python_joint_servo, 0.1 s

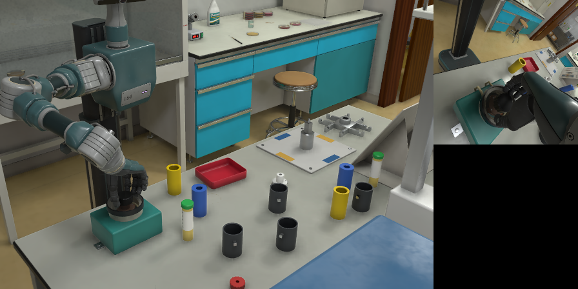R joints 114 62 -123 70 -41 95 72, 494 -367 972, 1 0 -100, -37 93 0, 51, tips 15 14 124, 21 80 125, 4 80 126, -12 81 122, -28 83 109. Torso joints 639. Base. Camera 1349 -1008 1656, -58 68 -45, 76 65 1
arm.servo_j([1.993, 1.084, -2.140, 1.223, -0.712, 1.658, 1.251])
arm.gripper.move(0.051)
arm.move_thumb(0.015, 0.014, 0.124)
arm.move_index(0.021, 0.080, 0.125)
arm.move_middle(0.004, 0.080, 0.126)
arm.move_ring(-0.012, 0.081, 0.122)
arm.move_little(-0.028, 0.083, 0.109)
torso.move(0.639)
base.move(0.000, 0.000, 0.000)

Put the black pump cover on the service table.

arm.servo_j([1.993, 1.085, -2.140, 1.225, -0.714, 1.658, 1.250])
arm.gripper.move(0.050)
arm.move_thumb(0.015, 0.015, 0.124)
arm.move_index(0.021, 0.079, 0.125)
arm.move_middle(0.004, 0.079, 0.126)
arm.move_ring(-0.012, 0.079, 0.122)
arm.move_little(-0.027, 0.082, 0.109)
